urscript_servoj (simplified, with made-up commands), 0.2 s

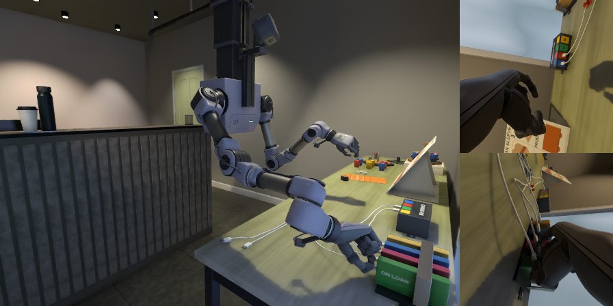R joints 43 15 47 68 -58 -124, 728 -295 861, 73 2 -68, 11 98 16, 2, tips 15 33 108, 22 55 109, 5 45 63, -12 43 56, -28 40 51. L joints 5 10 130 0 -74 -37, 512 349 1029, 46 50 -73, -84 51 -18, 15, tips 15 -26 108, 23 -67 109, 5 -44 74, -11 -40 66, -27 -38 60. Torso joints 470. Base. Camera 805 -929 1239, -65 74 -16, 75 66 0
right: servoj([0.7468, 0.2600, 0.8200, 1.1912, -1.0132, -2.1581])
right: rq_move(249)
right: set_thumb([0.015, 0.033, 0.108])
right: set_index([0.022, 0.055, 0.109])
right: set_middle([0.005, 0.045, 0.063])
right: set_ring([-0.012, 0.043, 0.056])
right: set_little([-0.028, 0.040, 0.051])
left: servoj([0.0887, 0.1827, 2.2673, 0.0076, -1.2860, -0.6484])
left: rq_move(216)
left: set_thumb([0.015, -0.026, 0.108])
left: set_index([0.023, -0.067, 0.109])
left: set_middle([0.005, -0.044, 0.074])
left: set_ring([-0.011, -0.040, 0.066])
left: set_little([-0.027, -0.038, 0.060])
set_torso([0.470])
set_base([0.000, 0.000, 0.0000])

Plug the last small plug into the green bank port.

right: servoj([0.7430, 0.2582, 0.8210, 1.1942, -1.0078, -2.1614])
right: rq_move(246)
right: set_thumb([0.015, 0.032, 0.108])
right: set_index([0.022, 0.056, 0.109])
right: set_middle([0.005, 0.045, 0.062])
right: set_ring([-0.012, 0.043, 0.055])
left: servoj([0.0910, 0.1841, 2.2658, 0.0084, -1.2861, -0.6481])
set_base([0.000, 0.000, -0.0002])
